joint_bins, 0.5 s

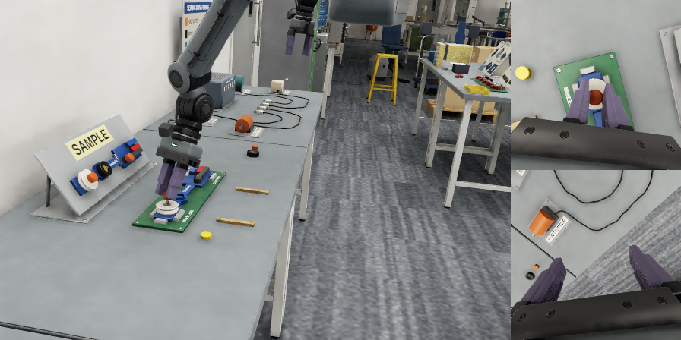R joints -16 107 1 130 -63 1 -24, 339 -409 306, 8 3 -100, -38 -92 -6, 94. L joints 66 79 -119 99 -40 -37 5, 295 586 68, 9 42 -90, 98 -21 0, 22. Torso joints 566. Base. Camera -288 1481 508, 36 -87 -33, -92 -40 6

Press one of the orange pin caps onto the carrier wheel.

128 128 128 128 128 128 128 255 126 126 128 125 131 129 127 0 128 128 128 128
